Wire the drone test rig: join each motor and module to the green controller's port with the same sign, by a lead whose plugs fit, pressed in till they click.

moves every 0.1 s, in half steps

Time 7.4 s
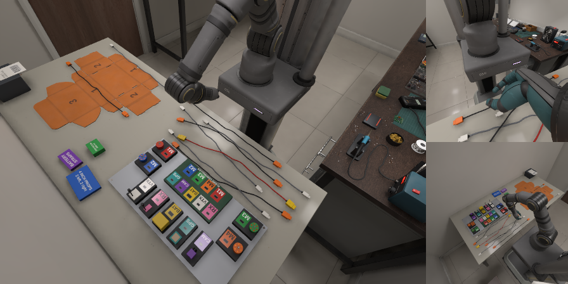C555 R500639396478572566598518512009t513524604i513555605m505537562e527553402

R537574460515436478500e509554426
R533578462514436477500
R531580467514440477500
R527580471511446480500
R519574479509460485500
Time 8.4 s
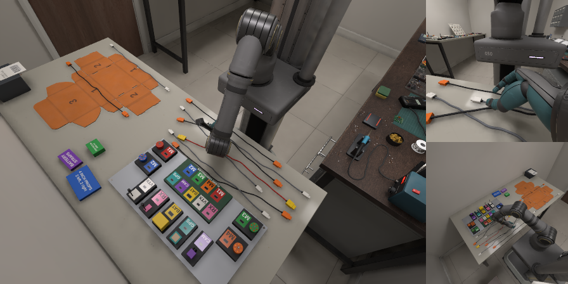C555 R509665386457570557576494565009t513524604i513555605m505537562e529572382

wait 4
R499498503
R497498503
hold
hold
hold
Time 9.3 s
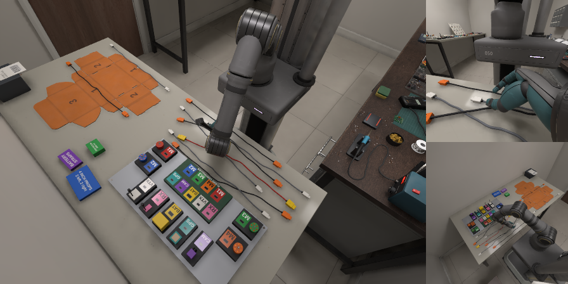C555 R509665386457571556576495564009t513524604i513555605m505537562e529572382

hold
R495500504
R490504511
R484510518
R478514525
R476518526
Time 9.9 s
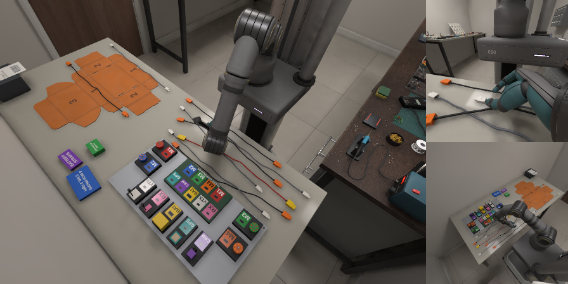C555 R506667389457571556576495564009t513524604i513555605m505537562e528572382

R476520526
R480524524
R483526521
R488522514
R492518506
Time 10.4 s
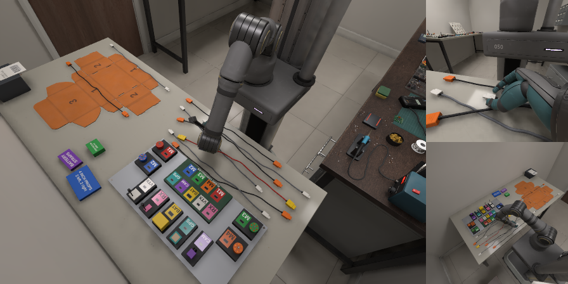C555 R502672393457570557576495564009t513524604i513555605m505537562e525575382

hold
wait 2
R499502503t497500500i500498500
Rt497503500i500496500
hold
R499502503500502500500i500496500
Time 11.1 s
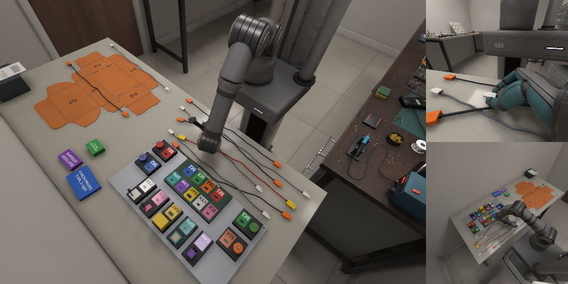C555 R502672393457570556576495564005t515526604i513552605m505537562e525576382

Rt497503500i500495500
Rt497504500
Rt498503499i500497499
Rt499509497i502491496m500500498
Rt500515494i503485493m500500497
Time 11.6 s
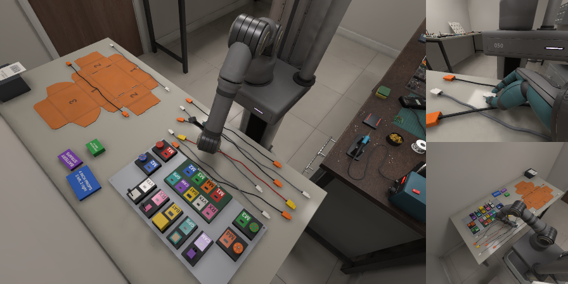C555 R502672393457570557577495564003t515528604i513549605m505537562e525576382

Rt500516494i503484494
Rt499516494i502485494m500500497
hold
Rm500500497
hold
hold
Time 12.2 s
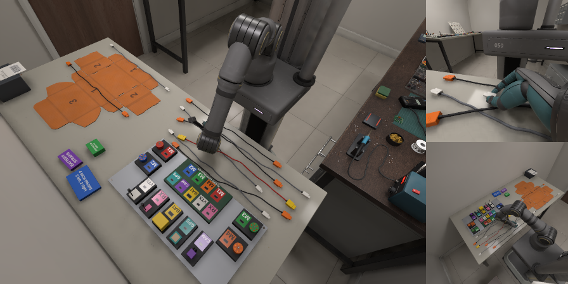C555 R502672393457570557577495564002t515529604i513549605m505537557e525576382

R500494500495500504500m500500498
R501482497489502509500
R500466491476504519500
R499452483464506527500t500511496i502490496m500500498e535422541
R499448472454510535500t499506498i501494498
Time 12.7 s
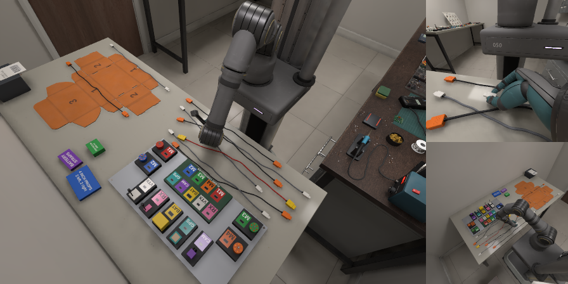C555 R502668391452572549578509562002t515529604i513549605m505537555e528568386

R499450463449512537500m500501498
R501456456445512539500t499508497i501492497
R498460451443512540500t500507498i501493498
R498466446442512538500
R497470442442514536500
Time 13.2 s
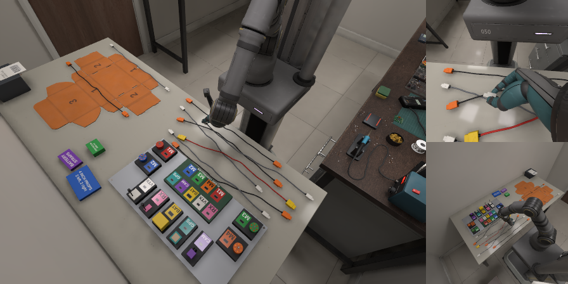C555 R501659382434571526573553543003t514528604i513549605m505538553e537552398

R497472438438514533500
R496474436437514530500
R497476432435514526500
R495480428435514522500
R493480424433514516500
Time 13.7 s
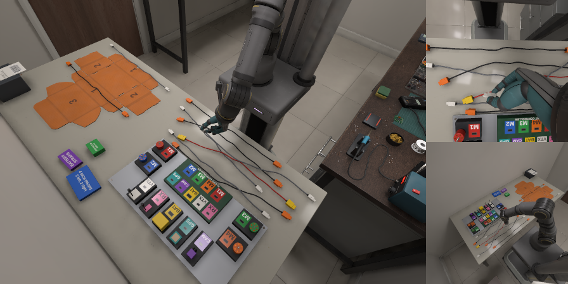C555 R500653367421561503561579505003t514528604i513549605m505538553e543545408

R493482423432512510500t501507498
R492484421431510502500t501509497i501492497
R492486416429508496500t502510497i502490497
R490488413429506492500t502512496i502488496
R491488408429504487500t501514496i502487495
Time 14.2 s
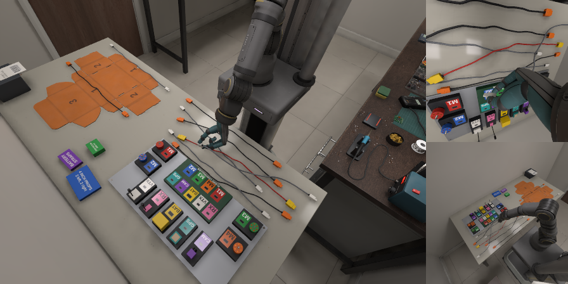C555 R499650349419555480558571461003t515528604i514549605m505538553e545544411

R487492403433504481500t501515495i502485494
R484494398435502476500t501516494
R483496394443500468500
R483500394451496462500
R482502399460494458500
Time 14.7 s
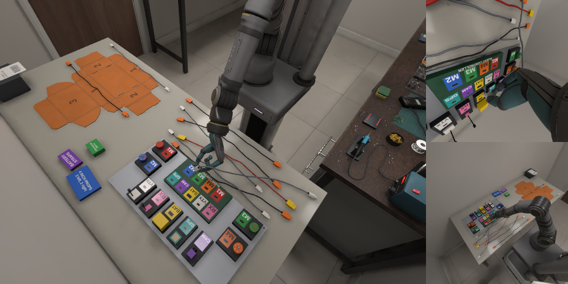C555 R497648327428555457567536435002t515529604i513549605m505538553e536549403

R480506404468492457500
R480510408477490458500
R479514411484490459500t499516494i503483493
R479518411490490463500e442568457
R477524412495492467500
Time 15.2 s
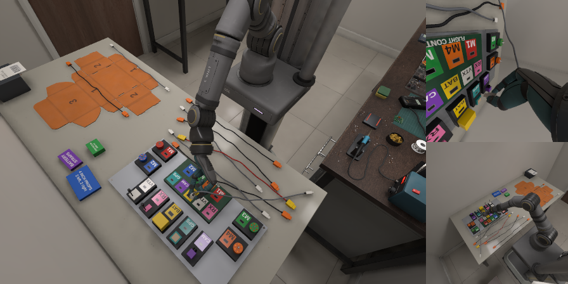C555 R494651306449565444576504436002t514529604i513549605m505538553e522560396

R477534416499494477500
R476542425
R479542442
R484536459499500498500
R489524479499500498500
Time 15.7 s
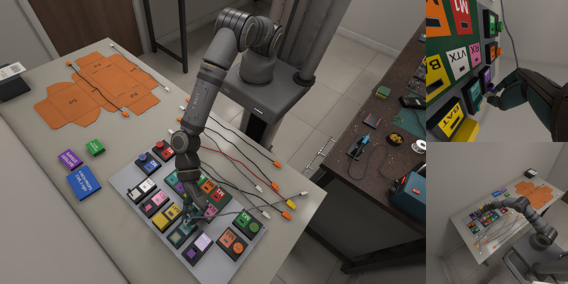C555 R490659292458570442578495438002t514529604i513549605m505538553e517575386

R493512490t501513495i503485494
R497504497t500508498i501491497
Rt500506498i501492497
R498500501t500507498
hold
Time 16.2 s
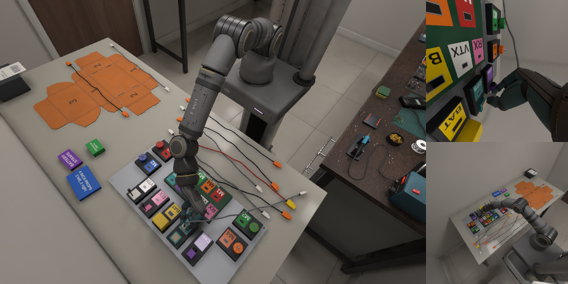C555 R489661290459570442578495438003t514528604i513549605m505538553e516578385

Ri501492498
hold
hold
hold
hold
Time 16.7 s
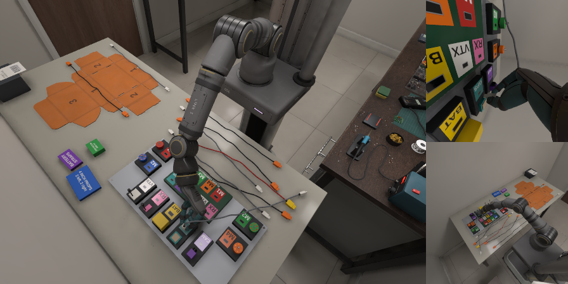C555 R489661290459570442578495438003t514528604i513549606m505538553e516578385

hold
hold
hold
hold
hold
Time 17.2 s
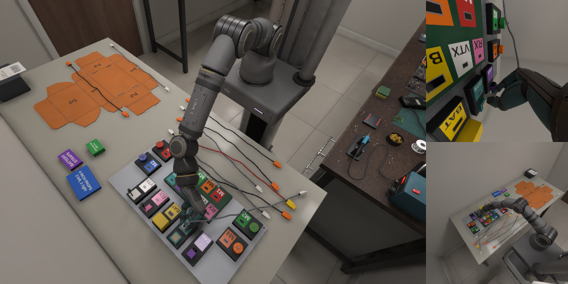C555 R489661290459570442578495438003t514528604i513549606m505538553e516578385

R500500500504500494500
R499502503508500488500
R499504503510500483500
R499508503510500483500
R501506502508500488500
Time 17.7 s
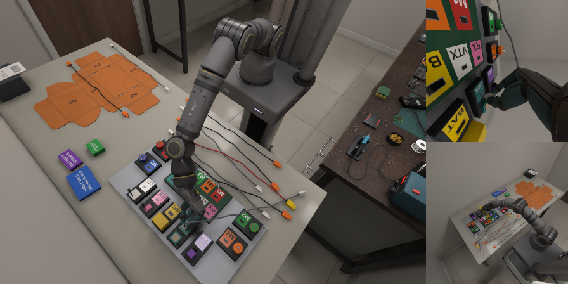C555 R489662290464576445578491438003t514528604i513549606m505538553e516580384

R501508502
R501506502501500497500
R498506501499502498500
R498506501497504497500
R496508502496504495500
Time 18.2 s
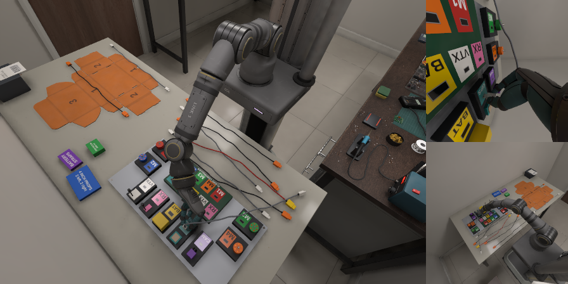C555 R490663290467578447577490437003t513528604i513549606m505538553e516581384

hold
R498506501t500509498i501491497
Rt501510497i502489496
R498504501500502500500t501512496i502487495
Rt502514495i503485494
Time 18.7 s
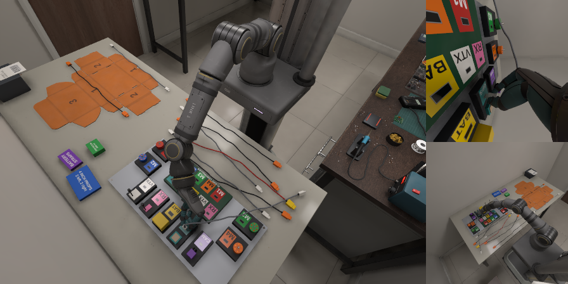C555 R489664291467577446576487436002t513529604i513549605m505538553e515582384

Rt502515495i503484494
Rt502517494i503482493
Rt503517494
Rt503516494
Ri503482492
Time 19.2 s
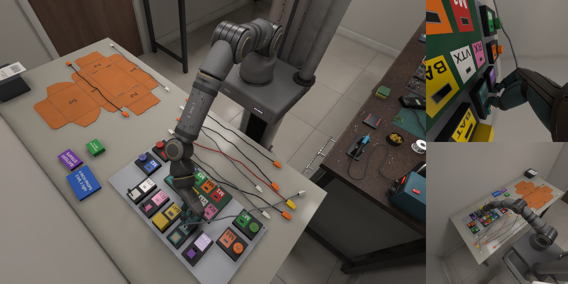C555 R489664291467577446575487436002t513529604i513549606m505538553e515581384

R498506501498500501500t503521491i504478489
R497510503494500501500t503522491i503476488
R495516504492500501500t504522491
R493516505494502501500
R493518503496502500500
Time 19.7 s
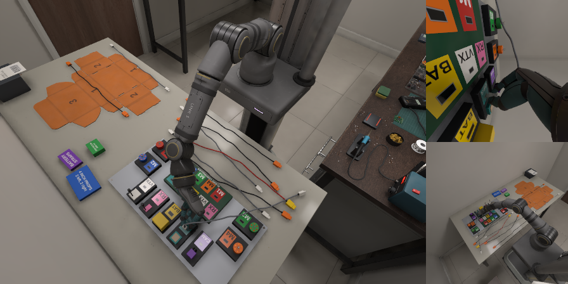C555 R489664291466575443575485436001t512530604i514549605m505538553e514582385

hold
R493518503
hold
Rt508521491i504477489
hold
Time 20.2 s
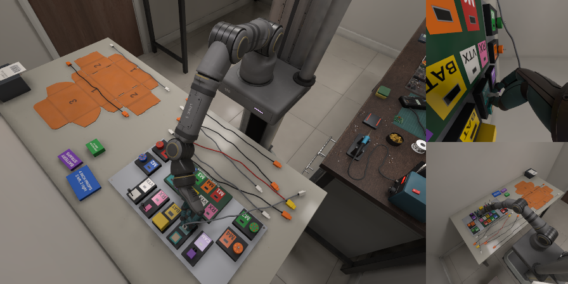C555 R489665291466574442575484436000t510531603i514549606m505538553e513583385

hold
hold
R494516502501500506500t509519492i505477489
R494518502500500509500i504478490
R494518502498500510500t507518493
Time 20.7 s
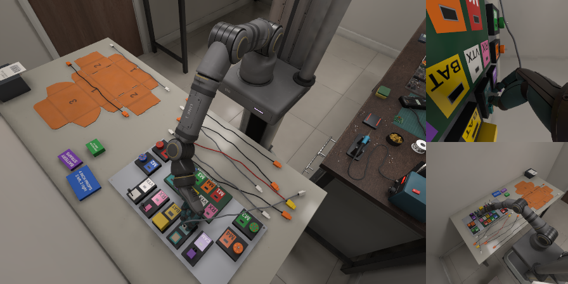C555 R489666291464573442575486436001t513531604i513550606m505538553e513583385

R494516502
hold
R493516503
Rt506516494i503479491
R493516503
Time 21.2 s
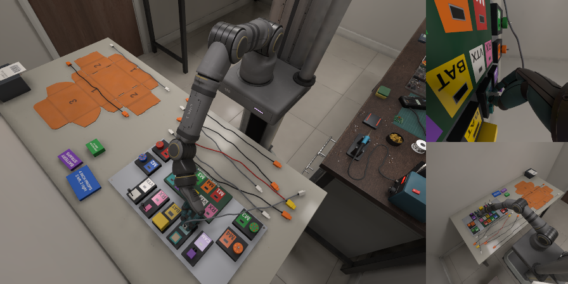C555 R489666291463571440576486436000t512531603i514551606m505538553e513583385

R494516502
hold
hold
Rt508515494
hold
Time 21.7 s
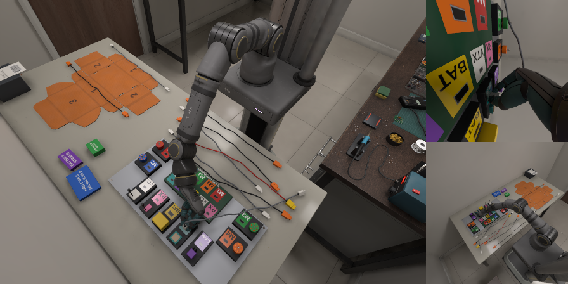C555 R489666291463571440576486436000t512532603i513551606m505538553e513583385

hold
hold
R496510502t507513495i503481493
R496504502t503505499i501492498
R498498501t500499500i500501500
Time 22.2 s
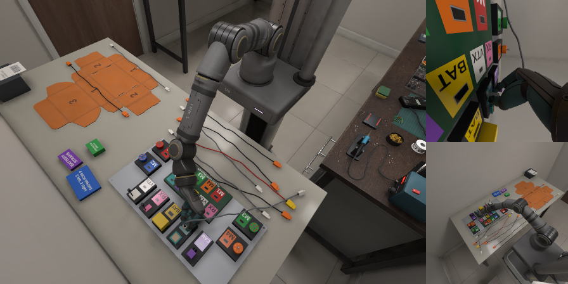C555 R489666291463571441576487436001t512531603i513552606m505538553e513582385

R498492501t500499500
R498480496502496499500t500498500i500501500
R498470494504490498500t500498500i500501500
R498466496504486498500t500497500i500502500
R496472502503486497500
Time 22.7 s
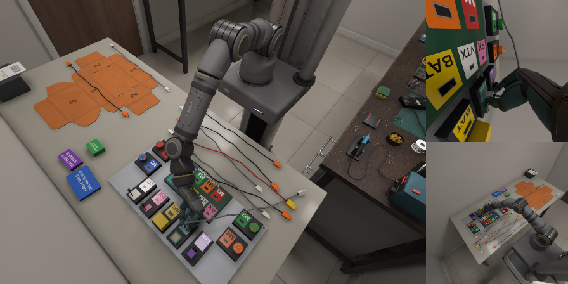C555 R489663291465573441578487439005t512528604i513554606m505538553e514581386

R497484503501490497500i500501499m500499502
Rt501498500i500500499m500499504
Rt501498501m500499508
Ri500499500m500500507
Rm500500506
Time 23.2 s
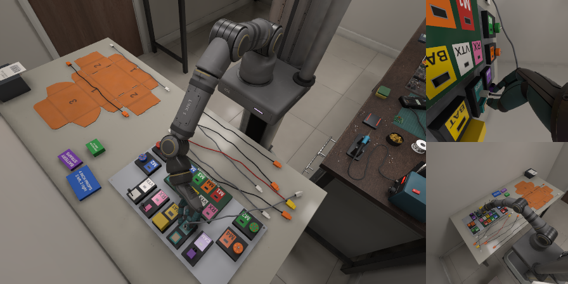C555 R488661291469573440581487443008t513525604i513555605m505537559e514581386

Rt500504500i500495500m500500504
Rt500505500i500495500m500500502
Ri501494500
Rt500504500i501494500
Rt500504500i501494500
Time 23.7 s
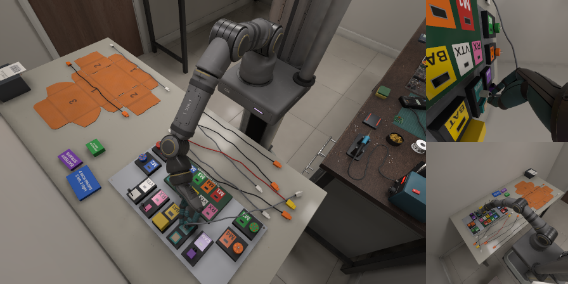C555 R489661291469573440581487443000t513530604i513549606m505537563e514581386

Rt500504500i501494499
Rt500504500i501493499
Rt500505500
Rt500505500i501494498
Rt500507499i500498499
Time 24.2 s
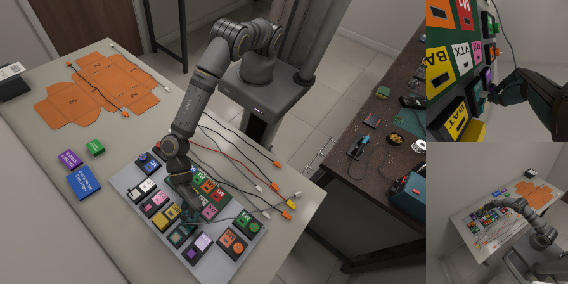C555 R489661291469573439581487443000t513533605i514546606m505537563e514581386

Rt500507497i501491497m500500499
Rt501514494i503482493m500500497
Rt503521490i505474489
Rt503523489i505474488m500500497
R500504500m500500497
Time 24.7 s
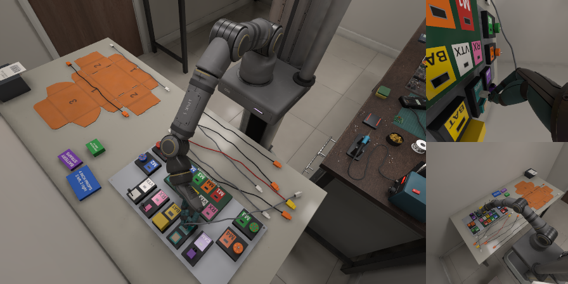C555 R489661291469573439581487443000t513534605i514545606m505537560e514581386

R499510498i505475488
R497516499499498498500m500500497
R496522500497496497500
R494528501496494495500m500500497
R492532501498494494500
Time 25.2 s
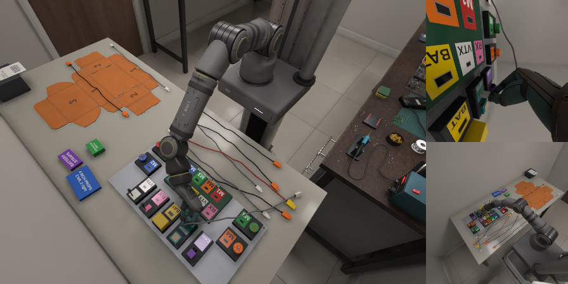C555 R489662291471572437582484444000t513533605i514545606m505537556e513583385

R492532501m500500498
R494532501501498497500m500501498
hold
hold
hold
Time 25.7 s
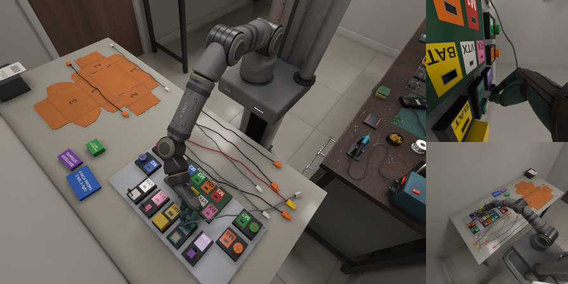C555 R488662291473571435583482446000t512534605i514545606m505538553e511585385

R496512500
R498500501
R498498501t502516493i503482492m500499502
R498500501t501502498i501496498m500499506
Rt500493500i499506499
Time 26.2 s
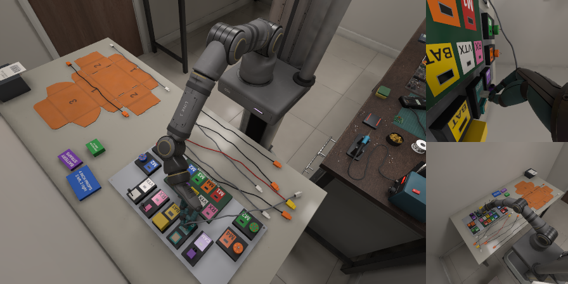C555 R488661291473572436582483446000t512534604i514547606m505537557e512583386

Rt500491500i498507499m500500505
Rt501491501i499507499m500500505
Rt500496500m500499503
Rt500499500i500501500m500500502
R501496502
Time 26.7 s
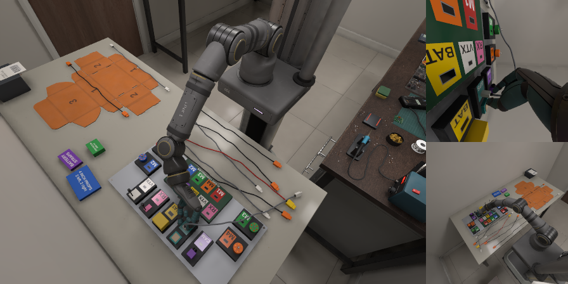C555 R488662291473572436582483446007t513526604i513554605m506536562e512584386

R502494504
R503488507
R505482515
R508474523
R515458539502498499500
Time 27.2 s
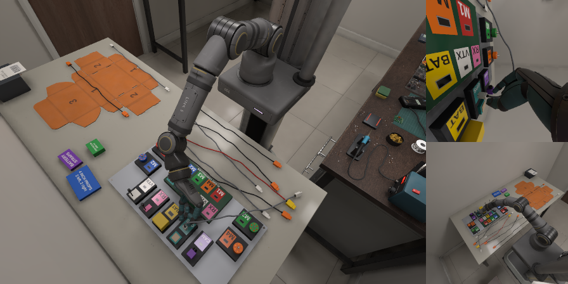C555 R489659293473572436582483446007t513526605i513553605m506537563e512580387

R526440556
R541422574506498493500
R556414585512500486500
R570420581522502475500
R579432571528506464500
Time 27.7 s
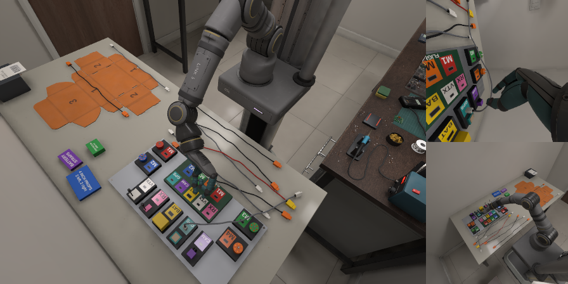C555 R500643309480579442581480444007t513526605i513553605m506537563e519561397

R584450553535510454500
R586466541538514451500
R591480530541516448500
R593490523540518446500
R599500516542518445500
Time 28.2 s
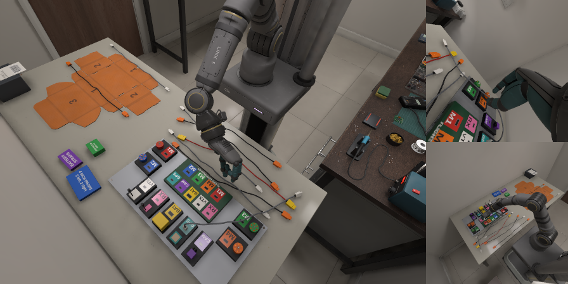C555 R520638317507594466564470429007t513526605i513553605m506537563e527552402

R601510511543518444500
R605520505543520444500
R607528501544520446500
R610538498544522446500
R611546495545522448500
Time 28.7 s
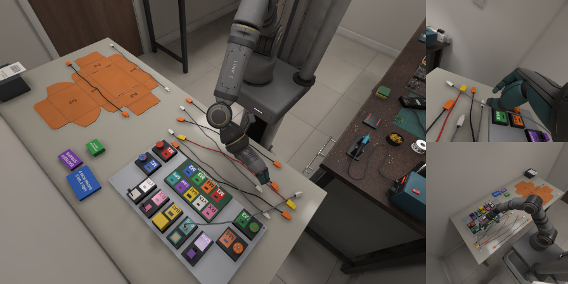C555 R544643319541591493541474412007t513526605i513553605m506537563e531554398

R612562493547522447500
R612574491546522450500
R598584490541518458500e492564440
R580584489532516469500e491568445
R551574493522510480500
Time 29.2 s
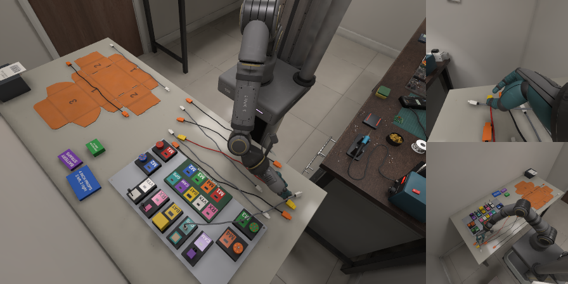C555 R566659317568573510523492403007t513526605i513553605m506537563e530565386

R529558496
R511536500505502496500
R503520501
hold
hold
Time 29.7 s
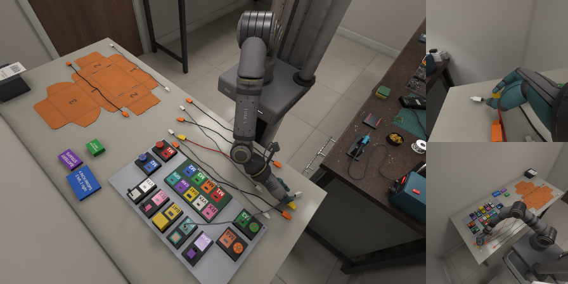C555 R568665317570570512521495402007t513526605i513553605m506537563e530572382

hold
R504500500500496500500t500498500i500502500
R513504499500490500500
R522508501500490500500i500501500
R528514505498492501500
R532516508
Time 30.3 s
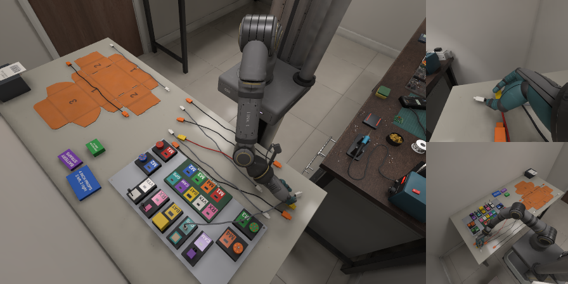C555 R571667317569571515526495403009t512524605i513554605m506537563e531574381

R533520510500498500500
R528524510
R524524509
R514520507
R509516505
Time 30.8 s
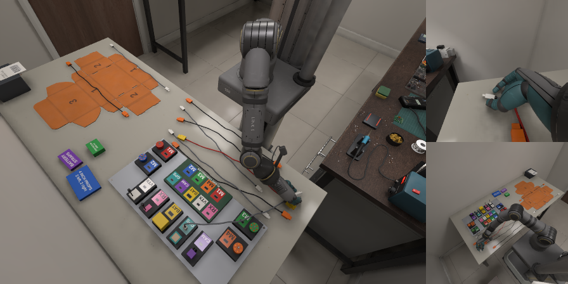C555 R577671319569571515526495404009t512524605i513554605m506537563e532576379

hold
Rt499500500
hold
Rt497502500i500498500
Rt497504500i500496500
hold
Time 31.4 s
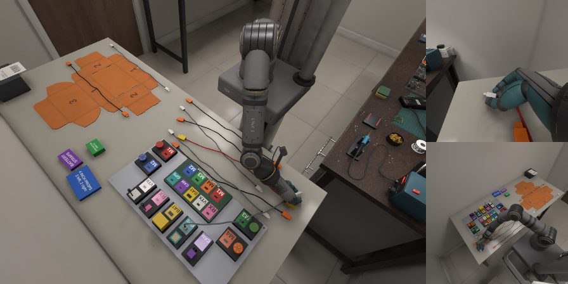C555 R578672319569570516526495404007t516526604i513553605m506537563e532577379

Rt497504500i500496500
Rt497504500i500495500
Rt497505500i500495500
Rt497505500i500494500
Rt497502499i500497499
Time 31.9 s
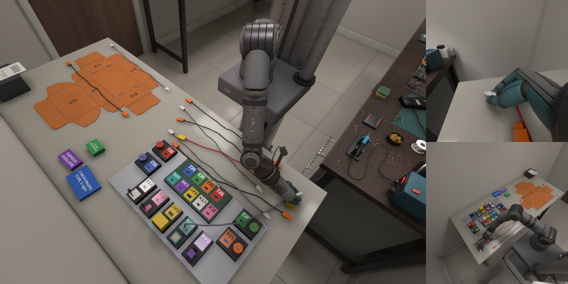C555 R578672319569570515526495404001t515530605i513550606m506537563e532577379

Rt498507497i501491497m500500499
Rt499514494i503485493m500500497
Rt500518493i504482492
Rm500500497
Rm500500497
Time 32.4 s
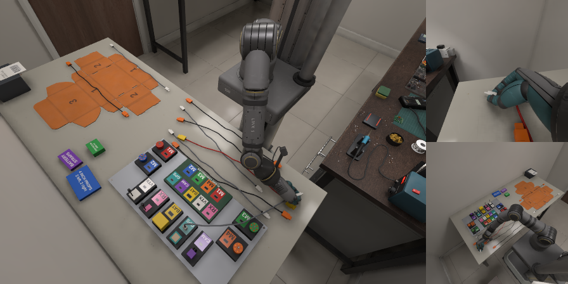C555 R578672319569570515526495404000t515531604i513547605m506537560e532577379

hold
Rm500500497
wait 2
R496492502498504501500m500500498
R493478503495508504500
R479454502494520511500
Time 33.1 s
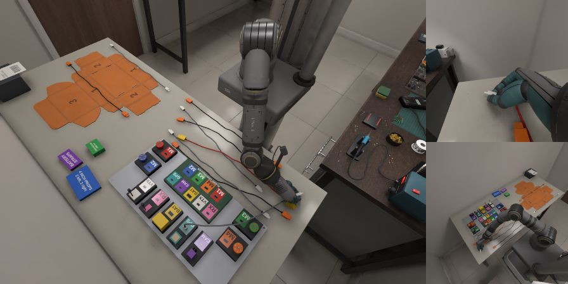C555 R577671319569571513525494403000t515532604i514547605m506537555e531576379

R463436505493532518500t499511496i502488495m500500498
R442430508495542528500t499506498i501492498
R426434510498546536500t499508497i501491497m500501498
R411442510505548541500t500510497i502488496
R405450506510548544500t500512496i502486495
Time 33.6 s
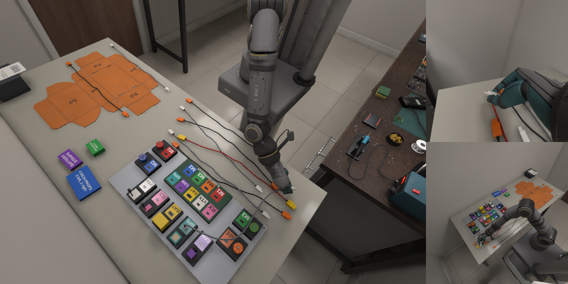C555 R565659319554584494498494400000t515531604i513548606m506538553e535558392

R404458505518544547500t501514495i503485494
R405464502522540547500t501516494i503484493
R407470501528536549500t501517493i503483492
R407474501530534550500
R406478499531530552500
